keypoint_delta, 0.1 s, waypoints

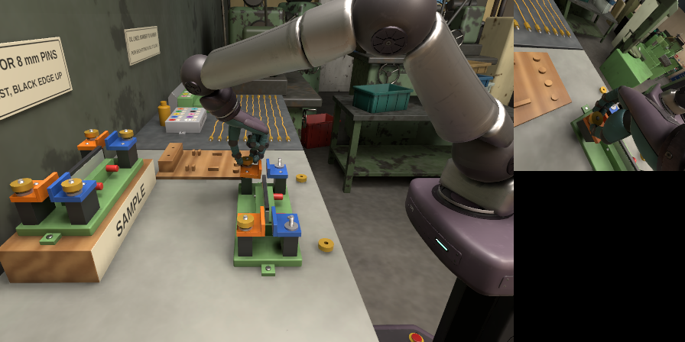R -20 312 706, 0 100 0, 84 0 54, 21, tips 16 28 124, 25 64 125, 7 65 125, -10 43 56, -22 42 51. Base. Camera 408, 0 44 90, 100 -1 0

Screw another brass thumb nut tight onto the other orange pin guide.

R500499500512499506488499493t501500500i500499500m500499500r500500500l501499501 B500500500
